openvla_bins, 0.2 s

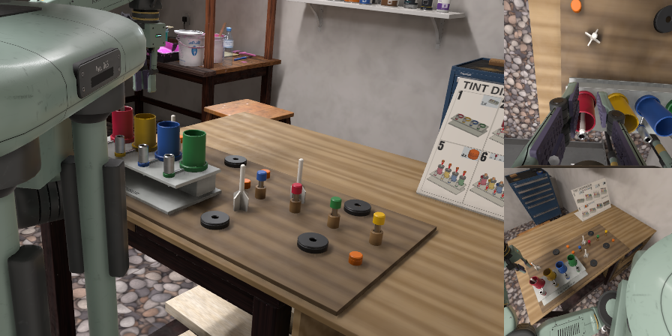R -260 -208 1299, -6 93 35, 81 25 -53, 24. Base. Camera 498, 6 -93 -36

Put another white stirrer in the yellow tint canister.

149 137 156 128 135 132 64 128 128 128
